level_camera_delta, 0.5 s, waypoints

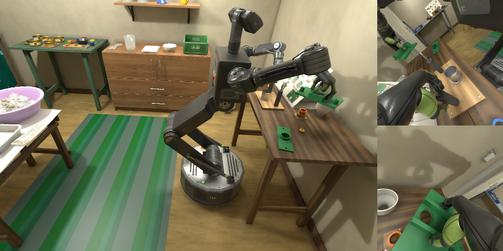R 704 472 947, 0 100 1, 64 0 -77, 65, tips 15 6 125, 24 86 125, 6 86 125, -10 42 56, -22 41 51. L 598 556 1302, -2 100 -1, 6 1 100, 32, tips 14 -23 124, 23 -69 125, 6 -69 125, -10 -43 57, -22 -42 51. Base. Camera 1476, 2 60 80, 100 -3 0

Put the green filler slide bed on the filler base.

R470480560501443500485t501516499i499492500m500492499r500500500l501499501 L490400510501486500513t501508500i500491500m501491500r500501506l501504507 B500500500
